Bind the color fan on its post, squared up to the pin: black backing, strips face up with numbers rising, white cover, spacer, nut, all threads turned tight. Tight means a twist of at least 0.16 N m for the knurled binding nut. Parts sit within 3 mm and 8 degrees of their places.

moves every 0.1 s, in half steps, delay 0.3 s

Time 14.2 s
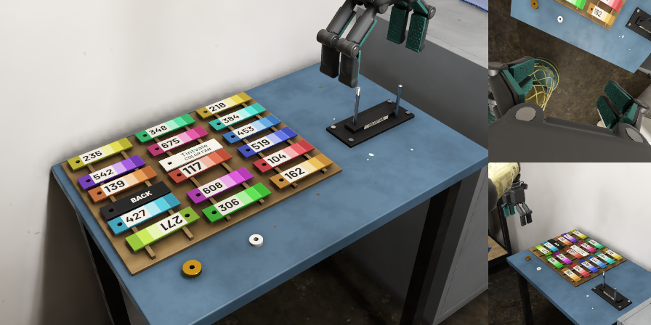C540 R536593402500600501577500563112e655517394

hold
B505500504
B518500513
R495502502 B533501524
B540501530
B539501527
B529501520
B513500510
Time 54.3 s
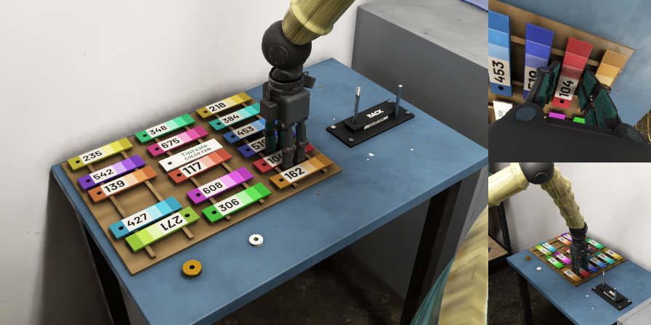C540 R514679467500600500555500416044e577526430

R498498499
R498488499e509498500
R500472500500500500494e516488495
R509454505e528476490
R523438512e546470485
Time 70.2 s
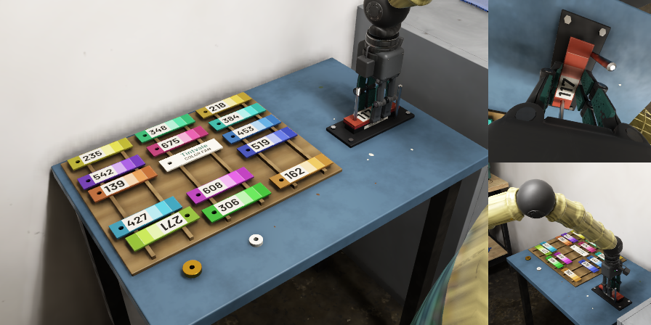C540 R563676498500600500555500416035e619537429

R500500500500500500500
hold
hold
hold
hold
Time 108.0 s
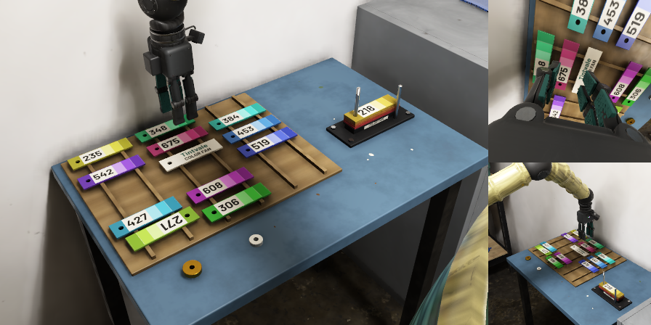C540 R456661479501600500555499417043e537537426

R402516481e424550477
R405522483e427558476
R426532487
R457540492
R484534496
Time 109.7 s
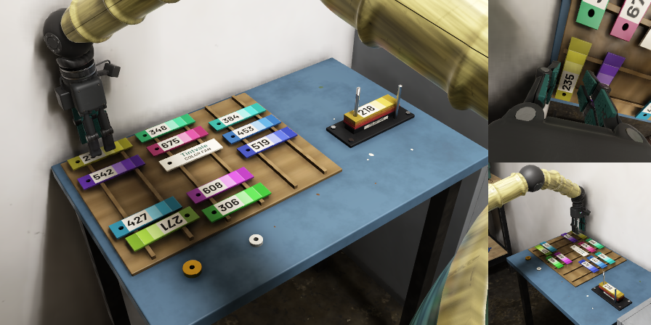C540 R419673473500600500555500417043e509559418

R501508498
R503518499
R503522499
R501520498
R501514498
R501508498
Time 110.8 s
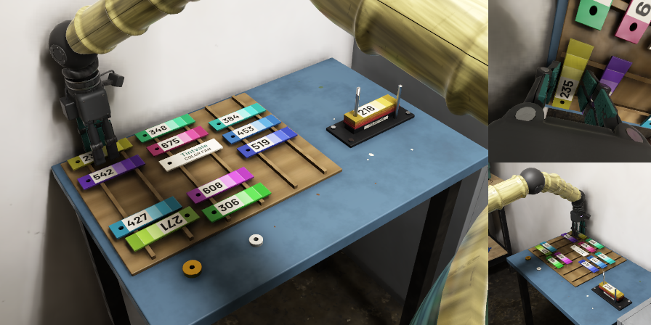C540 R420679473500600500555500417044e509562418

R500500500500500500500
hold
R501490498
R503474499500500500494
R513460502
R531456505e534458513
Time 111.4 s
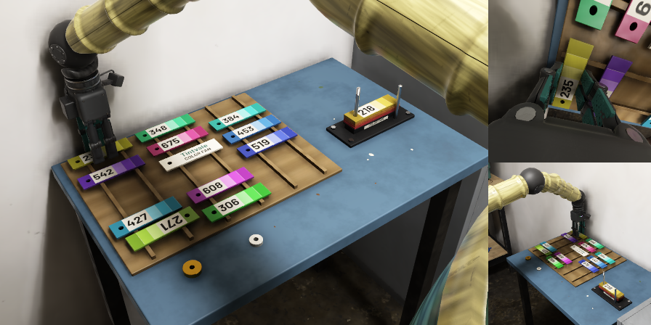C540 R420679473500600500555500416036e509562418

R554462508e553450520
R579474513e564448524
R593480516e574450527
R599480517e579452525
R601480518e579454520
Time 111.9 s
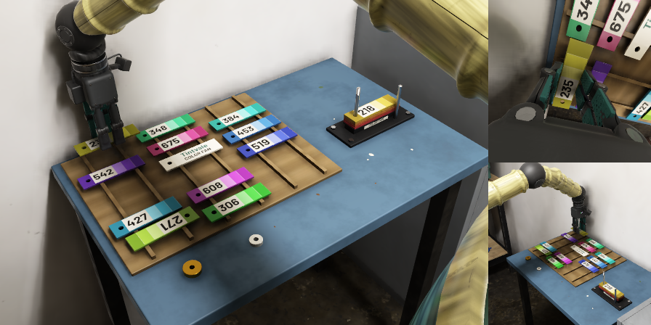C540 R427670474500600500555500416035e516552420

R602480516e579458518
R601480518e579462516
R601480518499498497500e581464512
R602480516e580466510
R600480515e582468506
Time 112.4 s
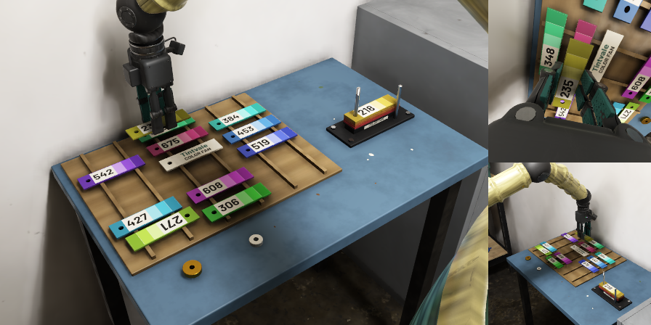C540 R454665479500600500555500416035e538538427

R599480517500500500500e582474506
R601480518e584474503
R599478517e585478501
R599478517
R601480518
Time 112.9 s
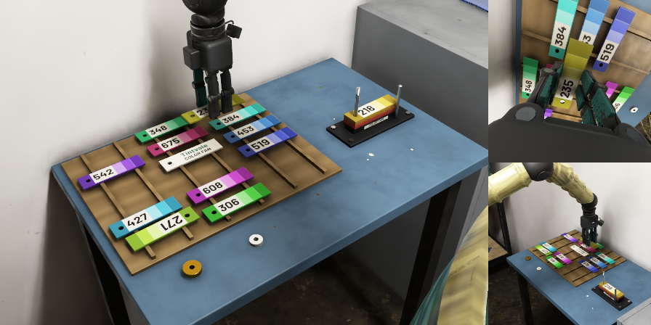C540 R482660484500600500556500417035e561529429

R599480517e584486494
R599480517500498500500e587492493
R602482516e586494490
R602484516e582496488
R599490517499500497500e578500488
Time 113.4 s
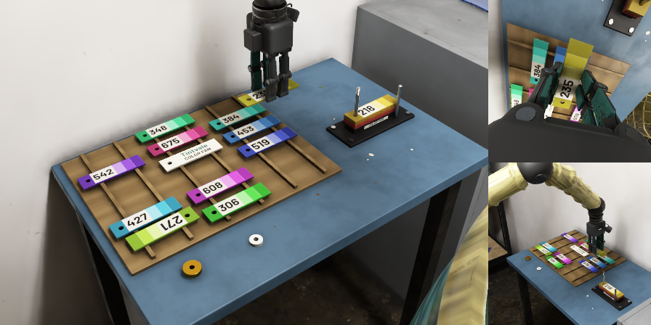C540 R513654490500600500556500417035e590523428

R601494518e576506487
R601496518e577508486
R599498517e573510485
R593500516e565510484
R575506511e551512488
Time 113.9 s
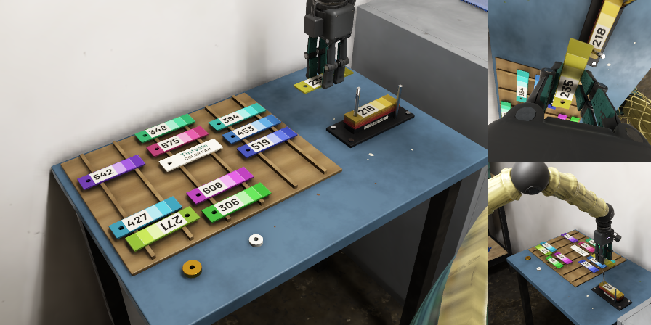C540 R539651494500600500557500418035e609523425

R553512507
R531512505
R511510501
R500504500
hold
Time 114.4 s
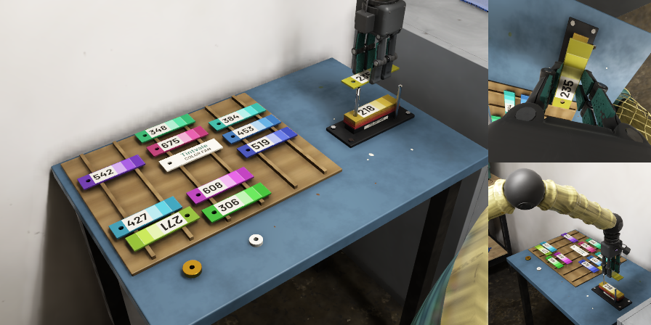C540 R562652498500600500557500418035e625527422

hold
R497498496
hold
hold
hold
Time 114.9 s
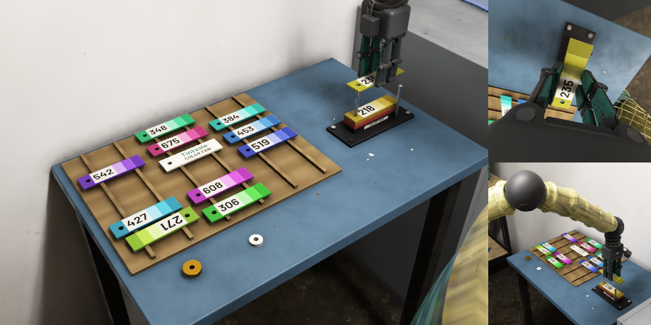C540 R563654499501600500556499417035e626527422

R502504501
R502512501
R500520500502498501500
R498530499
R498546499500502500500e493528514
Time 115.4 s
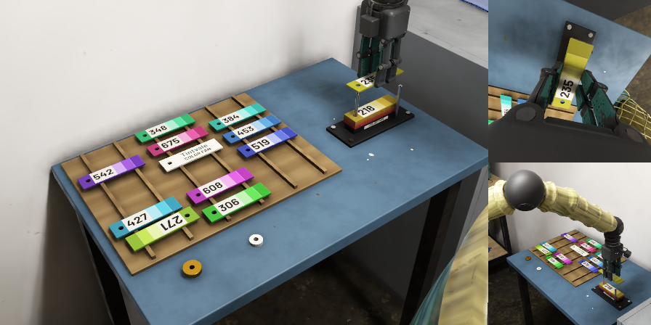C540 R563655498501600500556499417035e626528422

R501560498
R501556498500504500500
R499540497
R499520497502502501500
R499506497
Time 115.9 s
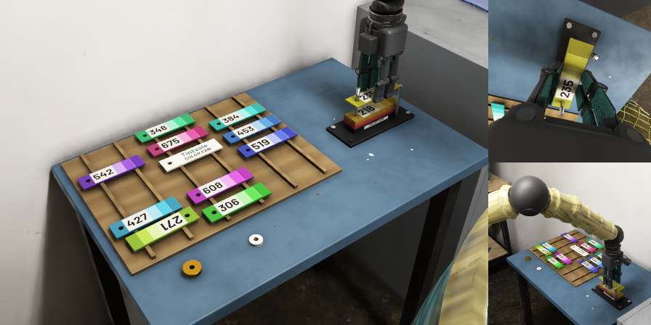C540 R564666499500600500556500417035e623534426

hold
hold
hold
R498498499500500500510
R500498500500500500505
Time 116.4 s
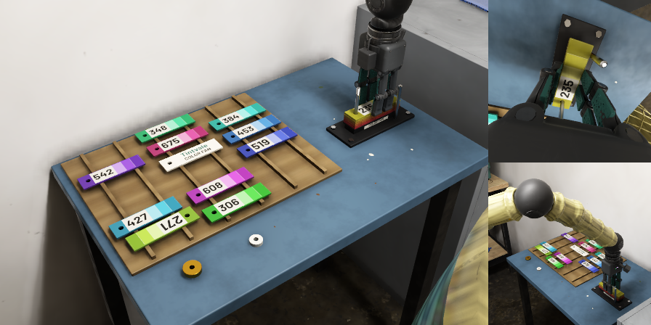C540 R564672499500600500555500416035e621536427

hold
hold
hold
hold
R498492499
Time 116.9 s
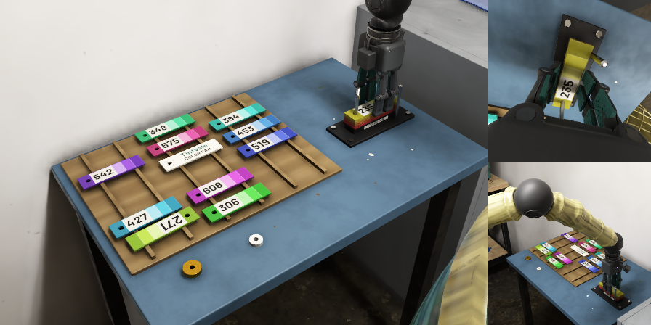C540 R564672499500600500555500416041e621536427

R498472499e513490491
R499446497e519478485
R496422494e518462478
R488412489500498500472e515456474
R468428475500494500500e501460480
R448454457498484499500e488468489
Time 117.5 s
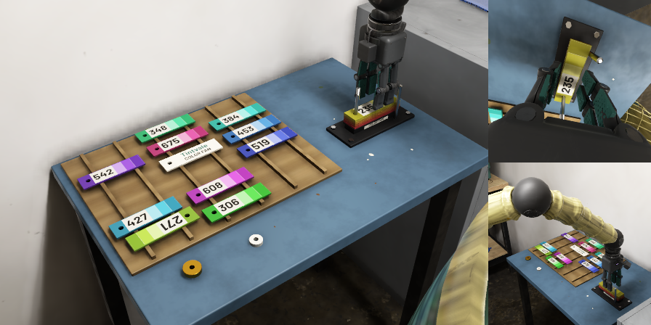C540 R564666499500600500555500416041e623533425

R427484445499460497500e479486501
R416504437500436500500e478502509
R413512433500424500500e478510513
R415512434500418500500e474512516
R417514435499418502500e469512516
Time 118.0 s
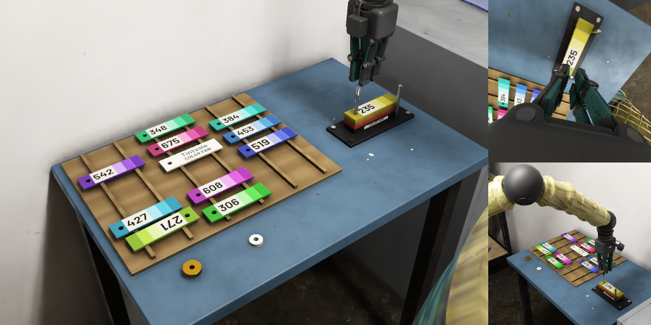C540 R553651491500600500568500426013e622523421

R416516437498418504500e465512516
R414514436499416502500e460512518
R414510431499416502500e453510517
R414510431499418502500e449510517
R415512434499418502500e444512516
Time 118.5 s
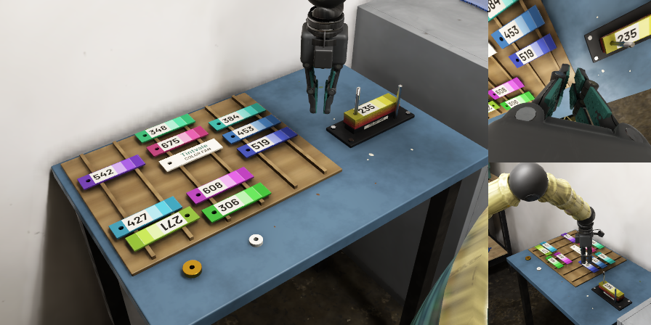C540 R529655473500600500600500494013e613525425

R416514437499418502500e441512515
R414512436499418502500e437512513
R412510435499418502500e433512513
R415512434499418502500e429514511
R415514434499418502500e428516508
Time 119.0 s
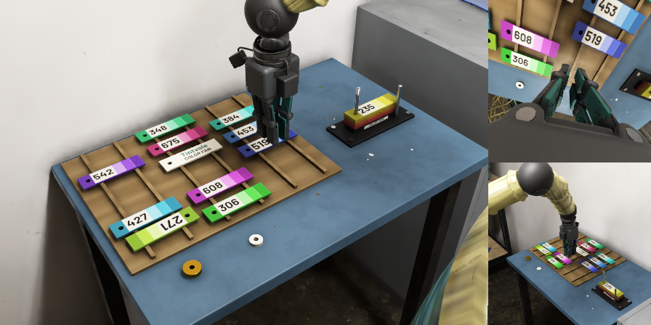C540 R505659454500600500574500568013e597528429

R415514434499418502500e429516507
R415512434499418502500e424518504
R415512434499418502500e425518502
R416518437501426503500e421524500
R422526442501438503500
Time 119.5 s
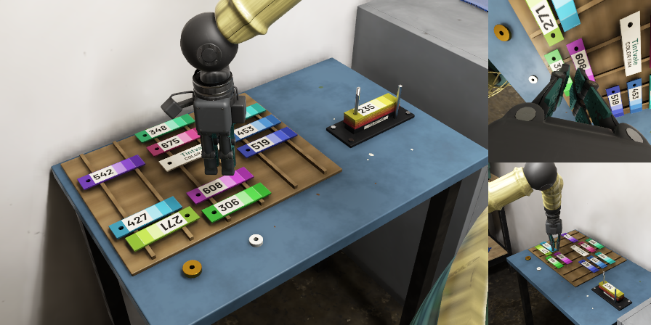C540 R481662436501600500503500600013e576531432

R445536458499460502500
R467540476499484502500
R487530491499496502500
R498516499
R502506501
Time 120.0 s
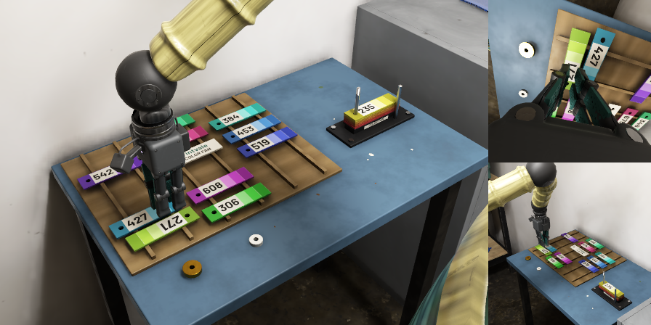C540 R460669420500600500444500583013e555537431

R500502500
hold
hold
hold
R496510498e495510502
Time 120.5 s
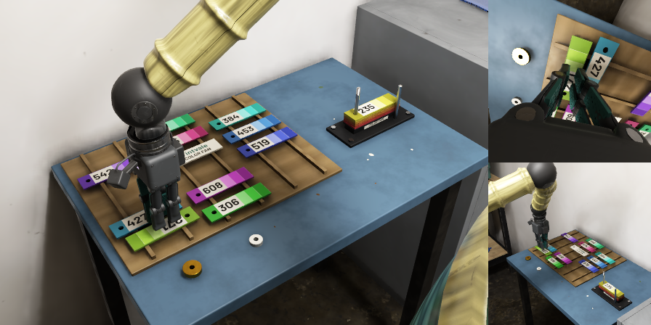C540 R458673419500600500442500582013e551540431

R492518498e486518502
R494520499e488514501
R498516499e493510501
R500512500e495508502
R501506498e497504501
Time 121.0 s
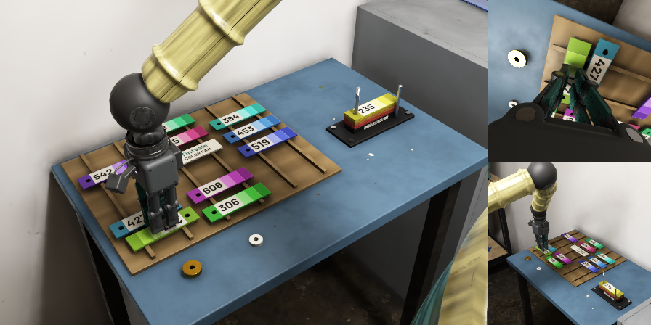C540 R457676419500600500442500582013e550542432

R503504495
R508504488
R510504485
R509502487
R506500492
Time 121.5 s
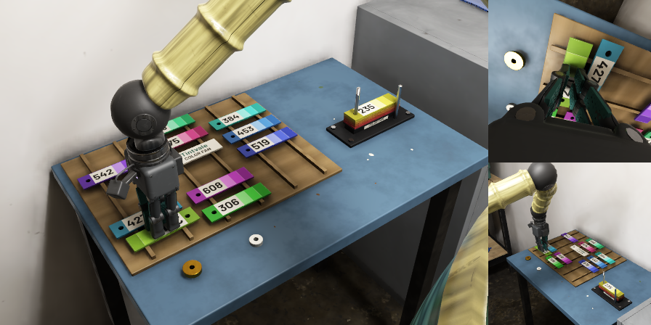C540 R457678418500600500443500582013e549543432

R502494496500500500531
R500488500
R500484500
R501484498
R501488498
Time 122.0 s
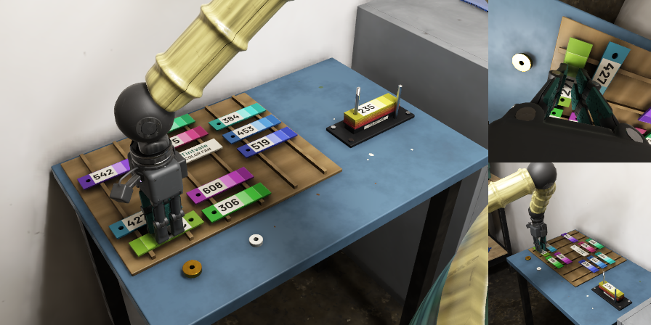C540 R459677416500600500443500582029e549541431

R498494499
hold
hold
hold
R500506500e503510504
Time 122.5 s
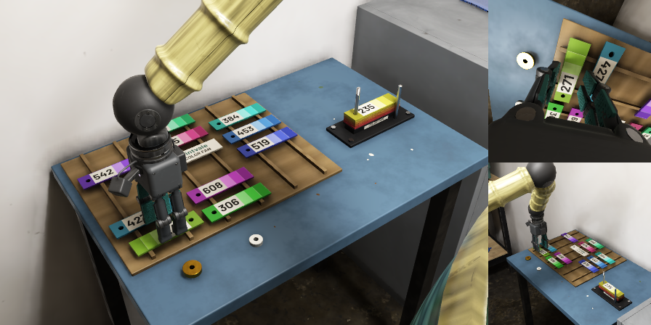C540 R459675416500600500443500582044e550539431

R500514500
R500518500
R500516500
R500512500
R500508500
hold
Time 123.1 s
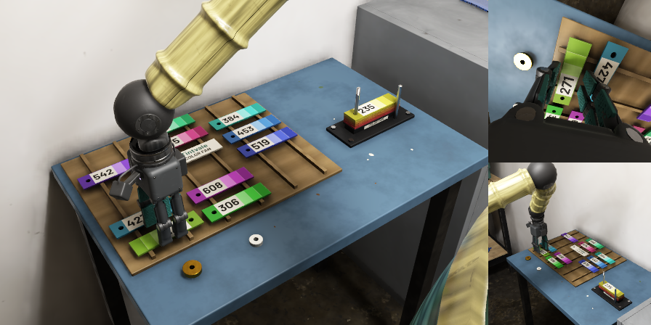C540 R459677416500600500443500582044e550542432

hold
hold
R501500498500500500487
hold
hold
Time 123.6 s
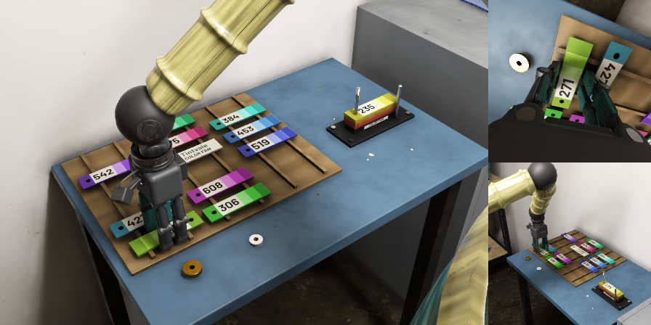C540 R459679416500600500443500582044e549543432

hold
R500490500
R500474500500500500494
R510460507500502500500
R525456517500506500500e543480504
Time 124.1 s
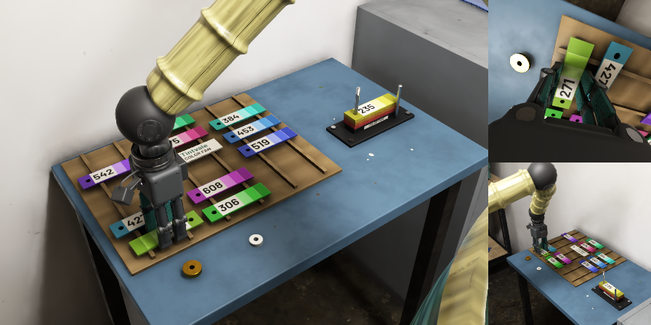C540 R459679416500600500443500582035e549543432

R542462533498520499500e559482508
R560474549499544497500e569482506
R572478557501562498500e577480503
R577478560501572498500e580478501
R579476561501578498500e580476498
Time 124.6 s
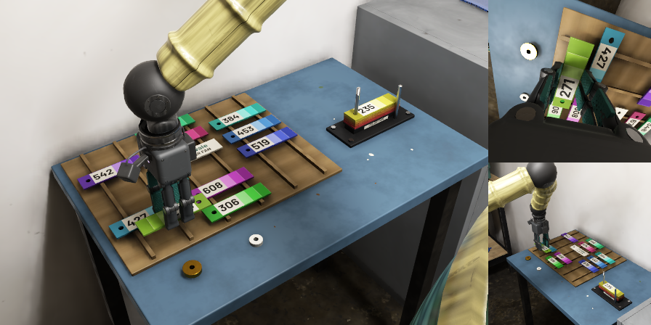C540 R465670420499600500449500586035e558537432

R578478562501580498500e577478494
R578478562501580498500e573480493
R578478562499580497500e574482491
R578478562501578498500e571484489
R578478562501580498500e570486486
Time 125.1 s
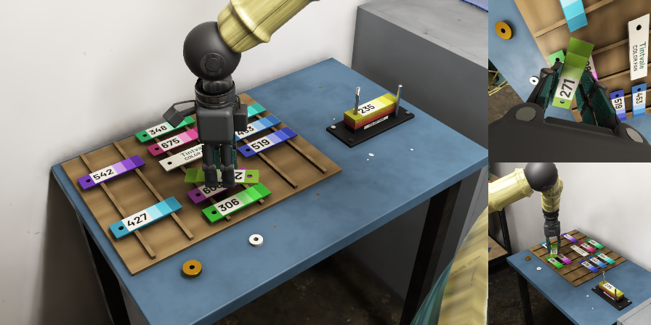C540 R486664437499600500515500599035e581532432

R578476562501580498500e566486485
R578476562501578498500e560486484
R576478562501578498500e556486484
R578478562501580498500e552488482
R578478562499580497500e548488482
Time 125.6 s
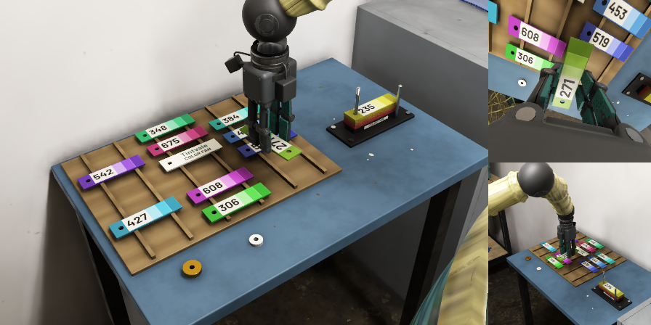C540 R508658455499600500580501560035e601528429

R578480562499580497500e540488482
R577484564501578498500e535490484
R580490563501578498500e532492485
R580494563501578498500e524494488
R580496563501578498500e518494491
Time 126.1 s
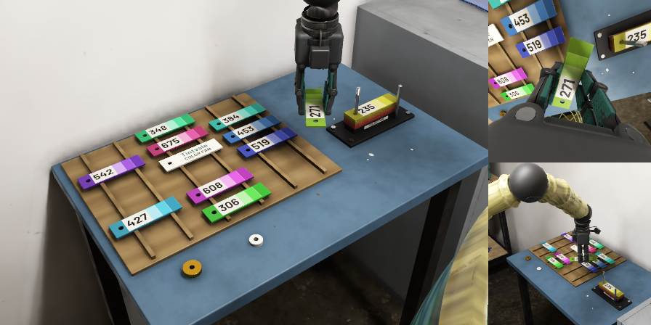C540 R530652472499600499599501488035e617525424

R576498562501566498500e516500495
R571500559501546498500e517508497
R560506549501526498500e518516500
R544512533501510498500e514518503
R525514517
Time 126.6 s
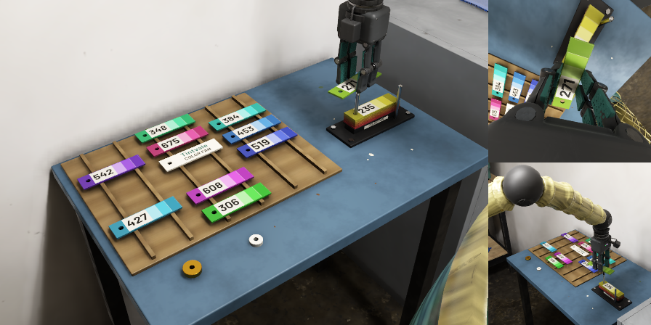C540 R553651490499600500566500425035e625525421

R508510506
R498504499
R496500495
hold
hold
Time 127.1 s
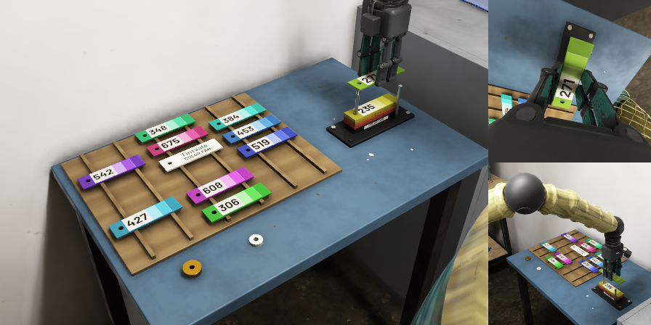C540 R564654499500600500557500418035e628529422

hold
hold
hold
hold
hold
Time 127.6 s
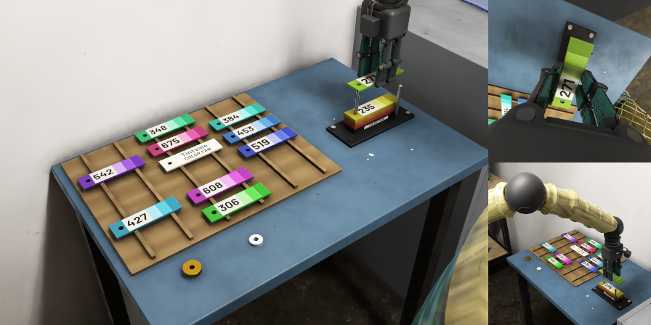C540 R563654498500600500557500418035e627528422

R502502501
hold
hold
hold
hold
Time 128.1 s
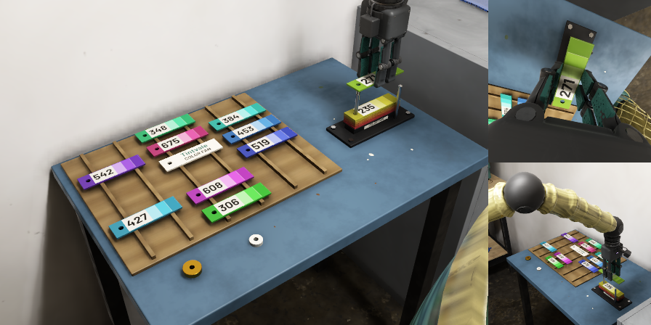C540 R563655498500600500557500418035e627529422

hold
hold
R499500497
hold
R500500500
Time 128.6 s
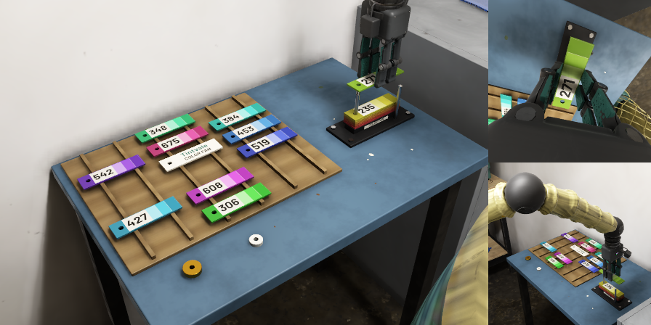C540 R563655498500600500557500418035e627529422

hold
hold
hold
hold
R497496496
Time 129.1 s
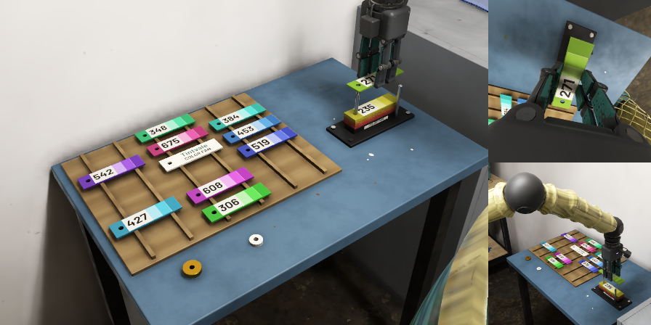C540 R563655498500600500557500418035e627529422

R497494496
hold
hold
hold
hold
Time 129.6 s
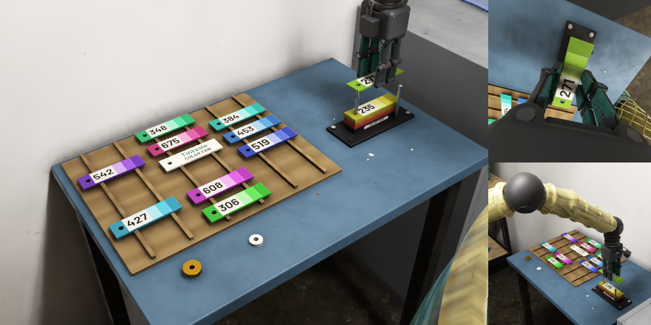C540 R563654498500600500557500418035e627529422

R501500498
hold
hold
R498498499
hold
